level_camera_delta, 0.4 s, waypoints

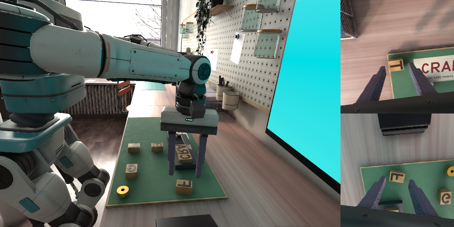R 50 298 414, -1 100 0, -99 -1 10, 58. L 57 297 973, 0 100 0, 17 0 -99, 58. Base. Camera 1104, 1 32 95, 100 -4 0

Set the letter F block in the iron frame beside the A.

R502535498499502499500 L500500500
